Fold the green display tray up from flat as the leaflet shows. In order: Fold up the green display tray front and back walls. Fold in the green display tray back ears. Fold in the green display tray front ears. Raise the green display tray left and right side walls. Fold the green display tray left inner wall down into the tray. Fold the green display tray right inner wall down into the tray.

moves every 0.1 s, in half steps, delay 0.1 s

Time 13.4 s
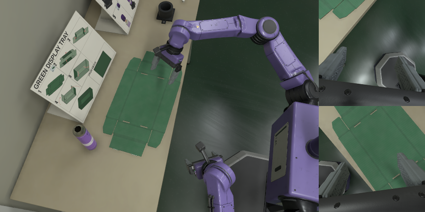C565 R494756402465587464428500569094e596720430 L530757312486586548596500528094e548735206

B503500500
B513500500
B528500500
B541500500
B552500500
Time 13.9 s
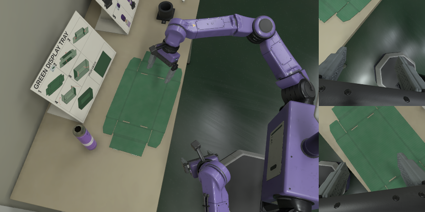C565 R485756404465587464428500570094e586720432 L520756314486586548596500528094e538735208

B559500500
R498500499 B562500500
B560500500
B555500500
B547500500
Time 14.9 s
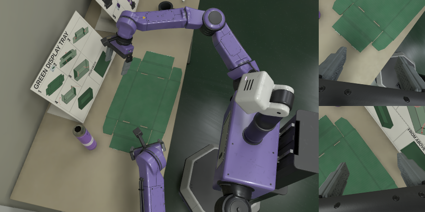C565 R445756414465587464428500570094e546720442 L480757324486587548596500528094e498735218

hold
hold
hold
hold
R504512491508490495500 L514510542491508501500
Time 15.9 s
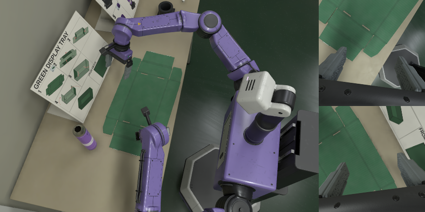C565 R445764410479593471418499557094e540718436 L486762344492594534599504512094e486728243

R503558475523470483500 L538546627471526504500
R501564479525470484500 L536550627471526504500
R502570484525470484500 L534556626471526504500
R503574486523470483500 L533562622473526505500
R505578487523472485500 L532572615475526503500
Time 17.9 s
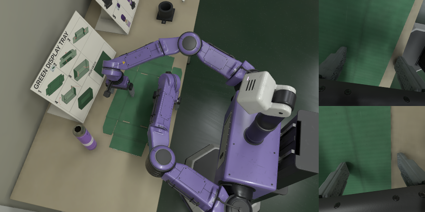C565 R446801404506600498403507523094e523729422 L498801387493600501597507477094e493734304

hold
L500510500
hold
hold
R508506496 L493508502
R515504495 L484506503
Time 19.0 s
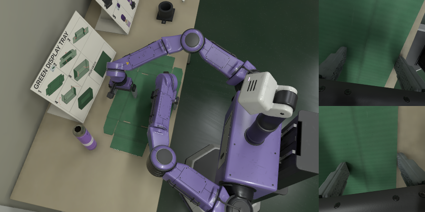C565 R449801403505600499403505523094e525727425 L496802388495600501597505477094e494735305

R512502496492500499500 L482502504509498504500
R512500496485500501500 L480500503516498502500
R512500496480500501500 L480500503522498500500
R510500495473500503500 L480500503526496499500
R510500495471500504500 L480500503529496498500
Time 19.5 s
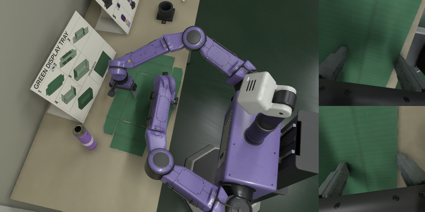C565 R449801403501600492403503523094e528728429 L496802388499600509597503476094e490738299

R512500496468500505500 L480500503532498495500e469536439
R512500496466500506500 L480500503534500494500e470548437
R514500492463504507500 L480500503537502493500e473550430
R512500490461506507500 L479500505538504491500e478554434
R512502490460508509500 L479500505538506489500
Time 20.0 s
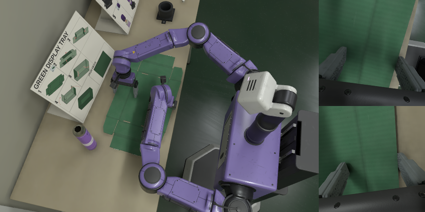C565 R449800403494596473403501524094e533732436 L496801389505596528597502475094e485744290

R512502490460508509500 L478500507537508488500
R512504492470506506500 L478502507529506492500
R512504492482504502500 L479504505
hold
hold
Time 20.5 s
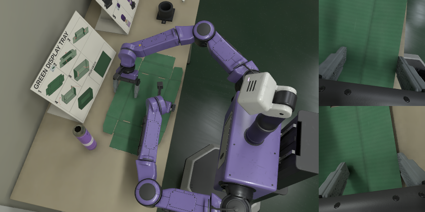C565 R450799403485587453404499529094e540738442 L496800389514587547596500471094e483753279

hold
R509504493499496502500 L481502506500496496500
R510498491501490509500 L481496506498492489500
R510496485503484516500 L481494512496484482500
R511494481503478520500 L481492516496478477500
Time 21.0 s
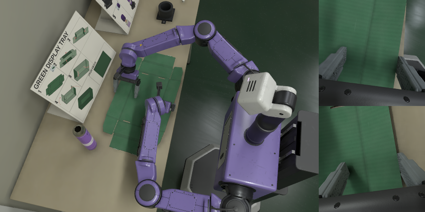C565 R450799403482587454404495528094e541738443 L495799389517587547596497472094e483754280

R513494477503474525500 L482492519495474473500
R513490477502474522500 L480492518495474473500
R522478481500480504500 L482496514497480480500
R531464486496486482497
R536456490494492466500 L485502505500492496500
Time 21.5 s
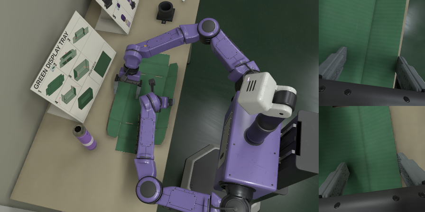C565 R451796400476585454403481516094e544737445 L495797392525585546597480484094e484755283

R535458492494496459479
R533466493495496462500 L487504501
R534484494496498464478
R530494494496498471500
R526502495497498475481
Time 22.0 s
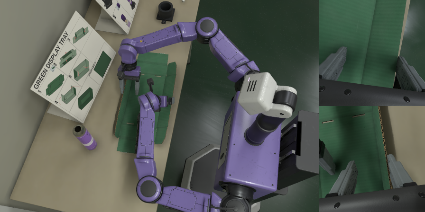C565 R457788398497587450401505514053e540733442 L494797393525585547597479487094e484755283

R527510495498498482500
R527514495499498487500
R520514497
R513512499
R505508498500500496500
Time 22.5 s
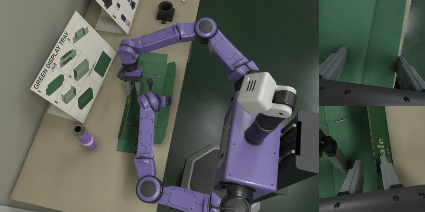C565 R462789397506586449402514513034e540733442 L494797393525585547597479487094e484755283

R503506499500500496486
hold
hold
hold
R497502501500500500500
R484504503500500504500
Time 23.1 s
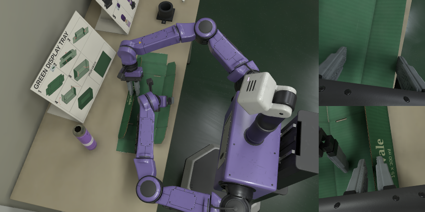C565 R462790397507586449402515513020e540733441 L494797393525585547597479487094e484755283

R469510503502500511516
R462530505503500516500
R462548505503500516500
R473546503502500511500
R487534501
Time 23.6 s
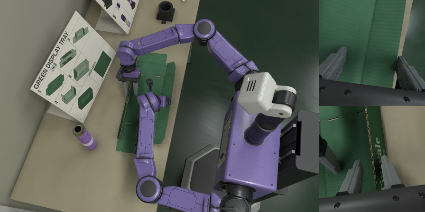C565 R457793398500586450401508513037e539734441 L493797393524585547597480487094e484755283

hold
hold
hold
hold
hold
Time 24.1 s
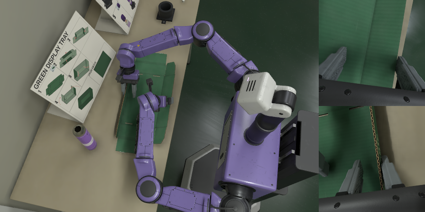C565 R455796398497587450401504513037e538736441 L493797393524585547597480487094e484755283

hold
L482484502502502511500
L467466503503504527497
L460452504506504536500
L458452503505502538479
L460462504506500536500
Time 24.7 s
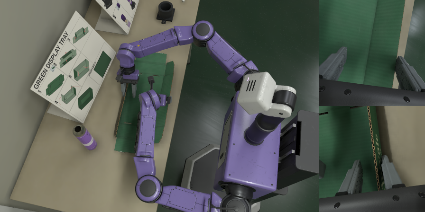C565 R455796399497587450401503513038e538736441 L490791393513586549599494484074e483749283

L458476503505498532478
L463488503505498527500
L466498504504498523480
L469510503502498518500
L469520503501498513500
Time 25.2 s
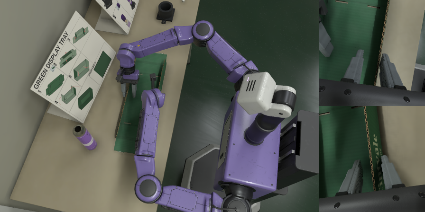C565 R455796398497587450401504513037e538736441 L484788394497586551598512484034e483745282

L475520503
L482516502
hold
L494508500499500502487
hold
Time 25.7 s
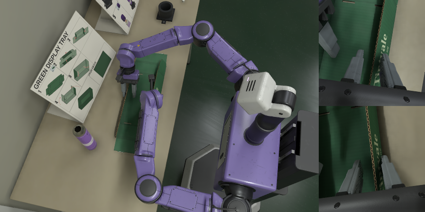C565 R455796398497587450401504513037e538736441 L481790395495585552598515485029e483746282

hold
hold
L498500499
L511492498499498497500
R503498499499500497500 L530486494498498493513
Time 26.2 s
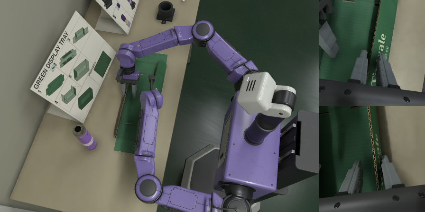C565 R455796398497587450401504513037e538736441 L482791394495586551598515485021e483746282

R492476504500502496500 L543490493498500489500
R482450508498506495513 L552498492499500487525
R466428511 L552484492
R462422511501504498500 L545458489498498493500
R470420523507506498500 L507434475491494496500
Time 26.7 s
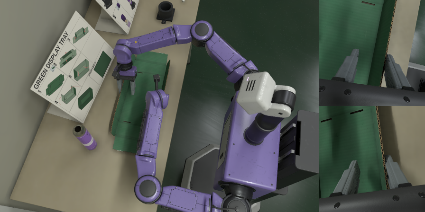C565 R451787400498586450401507516050e535733438 L491787393501586551599508485050e483744282

R484426541514510497505 L462428458484488496505
R496442567521516495500 L418442439476480495500
R504462585528522493503 L395460426471476493500
R506480598533526491500 L383480420469472492500
R507490605535528492503 L380490416467472492506
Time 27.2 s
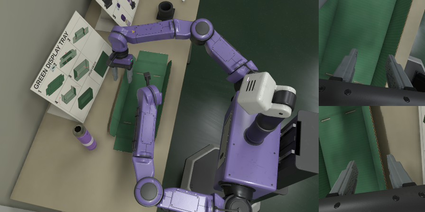C565 R450777413496593463404507527058e536726436 L477777381498593537600503497055e483734278

R509498608535528492500 L378498416466472494500
R509504608535528492503 L379502414466472494500
R509510608536528490500 L379508414466472494500
R509516606535526492500 L380514416466472494505
R508530597533524491500 L385530418468472494500
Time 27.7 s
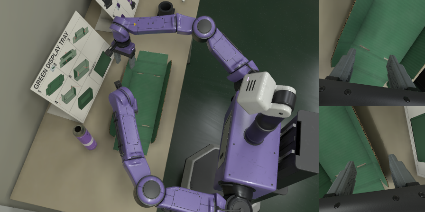C565 R451777434497599487412504547064e537723435 L452777365499599514599499517066e485728279

R507542584528522493500 L397540427470476495500
R504536557519514494500 L430536448479482499500
R502522529511508498503 L461524473487490500500
R503508510
hold
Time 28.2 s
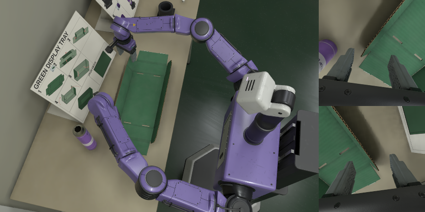C565 R452783446500600499417500556067e536724435 L439783355500600501596500528066e486729285

hold
hold
hold
hold
hold
R507500503500504500500 L494498504500504500500
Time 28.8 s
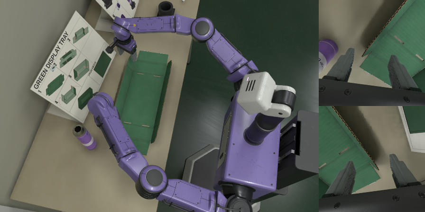C565 R453783446500600500417500556067e536724435 L439783355500600500596500528066e486730286

R511504506500506500500 L488504508500508500500
R512528507500506500500 L488528510500508500500
R507554505 L493556508
R504570501 L497570503
R501566498500504500482 L500568500500498500482
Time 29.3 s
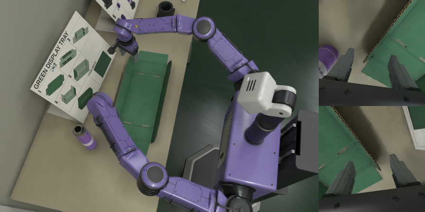C565 R454790447500600500419500558067e537726437 L437790356500600500597500524066e486734288

R510546497500522500500 L508544496500480500500
R518522496500540500483e514500514 L518522496500460500476
R526508495500556500500e522492517 L526506495500444500500
R528500493500562500496e528486517 L530502494502438501497
R530500494500566500500 L530500494500436500500
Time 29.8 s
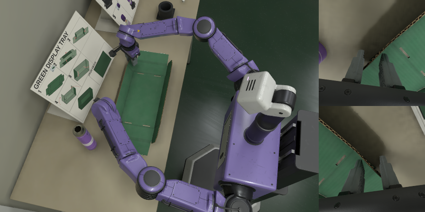C565 R458795446500600500437500577029e540727440 L440795356500600500588500548029e484736285

R530506494500566500496 L530504494500434500496
R531508490498568499500 L530504499500434500500e492510476
R530508488498568499494 L532504501500432500495e493512478
R530508482500568500500 L534502506500432500500e495508490
R529506479500566500495 L534502511501432498495
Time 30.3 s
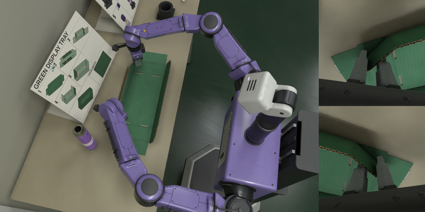C565 R464795443500600500478500598022e546725444 L447795356499600500557500582022e483737280

R530506473500566500500 L535502515499432497500
R525506473500568500494 L532500518499432497494
R521504467498568499500 L531500525499432497500
R517504466498570499493 L527500530500432500492
R511504459498568499500 L523500534500432500500
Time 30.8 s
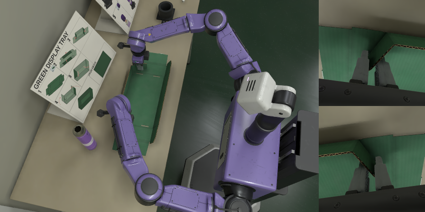C565 R468795436499600500523500597015e550725446 L454795360500600500515500599015e483738282

R505502459500570500493 L516500538500430500500
R497502456500568500500 L511500545501430498495
R488502457500570500494 L502500546502430501493
R481504459498570499495 L495500547502430501494
R475504463500570500500 L488500544502430501495
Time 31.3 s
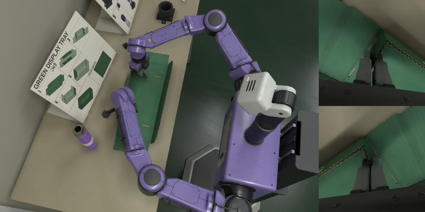C565 R467795427500600500565500576007e548724444 L456795369500600500469500595008e486739291

R473504469500568500500 L483500539500430500500
R471504474500568500500 L483500534500432500500
R470504478500566500500 L480502531499434502500
R472504483498562499500 L481502527501438503500
R478504485498544499500 L486502520500456500500
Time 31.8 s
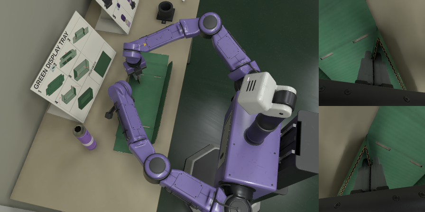C565 R462795423500600500593500537006e543725441 L453795375500600500428500569007e490741301

R488504491500520500500 L496502511500480500500
R507504498500486500500 L512502496500516500500
R525504512500456500522 L524502481500544500522
R536502530500440500500 L526500459500560500500
R536498552500436500540 L515494437500564500529
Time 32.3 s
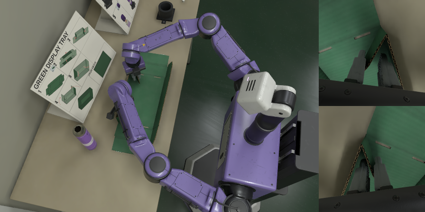C565 R464795424500600500589500545028e544725442 L454796373500600500434500575028e488741297

R519486563500438500528 L496486432500562500500
R500472562500444500507 L480472439500558500506
R488436549500456500500 L473436458498544499500
R491406529 L480406473498528499500
R529414515500502500500 L520412475500500500500
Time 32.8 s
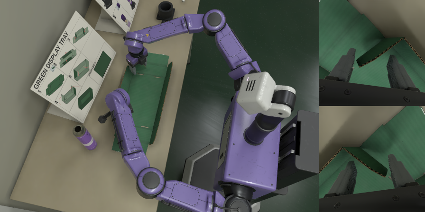C565 R465787435500600500568500574062e548722444 L451787363500600500464500593062e485735286

R572444508500528500500 L564444466500474500500
R607478506500544500500 L598476456500456500500
R618496504500552500503 L610494452500448500503e483512419
R623504503499554497500 L615504451501446498500
R623510502499556497500 L615510451499444497500
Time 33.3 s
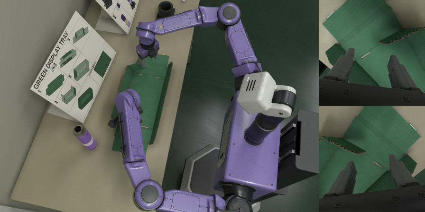C565 R483780437499600500584501554065e567722451 L468780355499600501442499581065e482732272

R623516502499556497500 L615516451499444497500
R617518501501552498500 L609518454499448497500
R585516500501538498500 L579514466499462497500
R548510499 L546510481
hold
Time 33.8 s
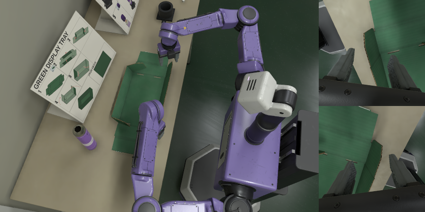C565 R504783437499600500597501525065e585734456 L486783347499600500420499560065e481737263

hold
hold
L502500501500500500500
hold
R502500494 L498500495
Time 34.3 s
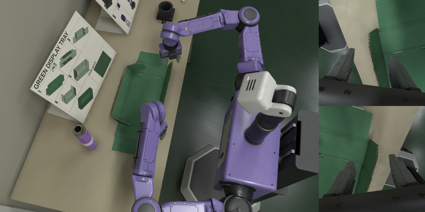C565 R504783437500600500597500524065e586734456 L487783347500600500419500559065e481737264

R505500487500504500500 L493500489500504500500
R506514483 L492516486
R505542487 L493542489
R503564493 L498564495500502500500
R501572498 L498570499
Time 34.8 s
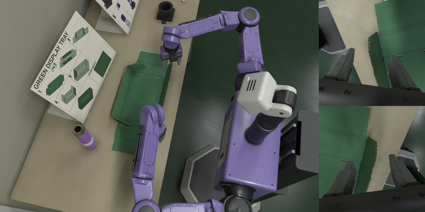C565 R505788434500600501597500522065e586735456 L486788345500600500420500560065e481740261

R495556502498490499484 L493556502500512500483
R486534503500470500500 L486534503500530500500
R477514504499452502474 L477514504500548500483
R472504507499440502500 L471504504500560500500
R470502506500436500496 L468500505500564500496
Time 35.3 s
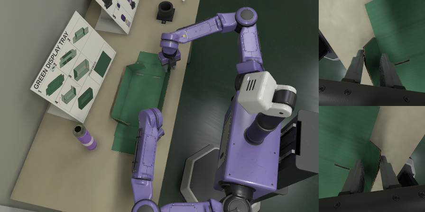C565 R502795435500600500591500542032e583734456 L483795346500600500435500576032e481742262

R467504507500434500500 L467502507500566500500
R466508504501432498495 L467504509500566500495
R465508502500432500500 L467506513500568500500
R465508496501432498494 L468504518500568500495
R465506491501432498500 L470500523500568500500
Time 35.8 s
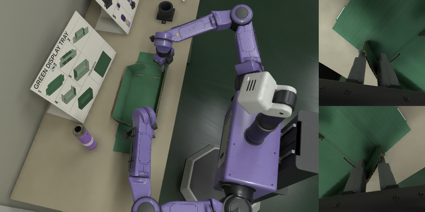C565 R495795436499600500562500578023e576729455 L476795348500600500476500597022e481739264

R466506489500432500494 L471500525500566500495
R466506483498432499500 L474500531500566500500
R467506479500432500494 L477500532499566502493
R469504475500432500500 L481500538499568502500
R473504470500432500493 L487500540501568503492
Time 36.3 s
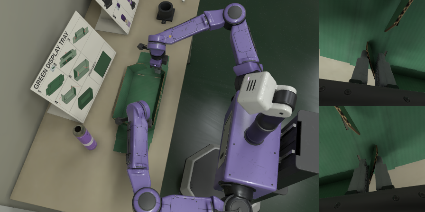C565 R488795432500600500521500598017e568724452 L472795354500600499521501598017e482736271

R477502464499432502500 L493500542502568501500
R483502459499432502492 L500500545502568501493
R490502453500432500500 L508498546502568501500
R498504454499432502494 L515500544502570501494
R504504455498430506495 L522500543505570504495
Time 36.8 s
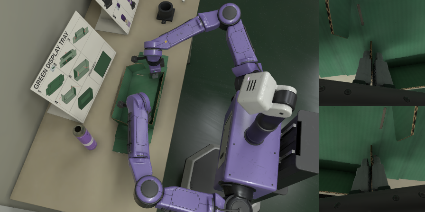C565 R485795423499600500475499597007e562722450 L472795363499600500562500578009e483734280

R511504459495430507500 L527500536507570505495
R516504463495430509500 L530500528509570505500
R519504467492432510500 L530502522511568506500
R522504470490434509500 L528502517512566507500
R519506477491446507500 L523502513511554504500
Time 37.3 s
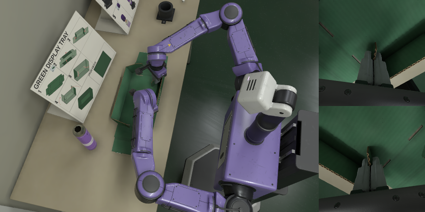C565 R488795416494600496433499574006e566723451 L478795369497600506592500540006e484734282

R512506485494466504500 L514504508507534503500
R501508496498496499500 L500504500503504499500
R487508512502528494500e484502496 L481506493495472496500
R482508532505552491522 L466504477491448495522
R481506555509562488500 L459502455488436493500
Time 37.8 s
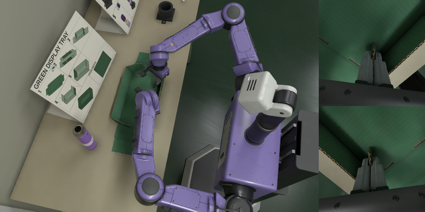C565 R487795417494600495432500573021e566724452 L477795368497600507592500538024e484734281

R494496566508564490535 L469494441488436493532
R517482564505560491500 L490482434489438494500
R529452547505550493506 L507454443493450495506
R529416530501536496500 L516416459497464497500
R515406533501530498493 L501406462501470498493
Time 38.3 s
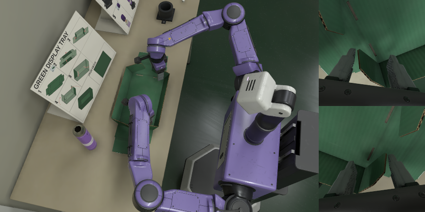C565 R490789428499600500465500594062e570723452 L474789357500600501570500571062e483730273

R498430557496534499500 L475430448503466497500
R484468584493542497493 L450468428506458496494
R474496603491548496500 L436498416507452494500e496522413
R472516609493548497494 L431516412507452494494
R472530607492546499500 L432530413506454496500
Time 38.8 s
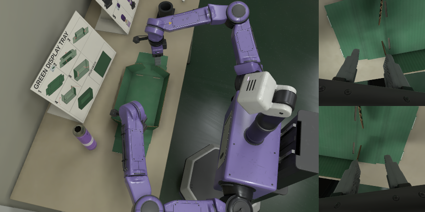C565 R487782444500600495493505600042e571722452 L465782344502600505548495588043e483729259

R479550597494540500500 L443550419506460496500
R484570582496532500500 L453572431505468498500
R491572559497520501500 L468572449503480499500
R494550534 L483550472
R499524515499504502497 L494522487500496500497
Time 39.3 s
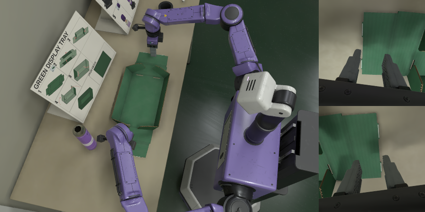C565 R484793459499600491514509599042e567727453 L456793331502600508529491595043e483737247

R500506504502502501500
hold
hold
hold
hold
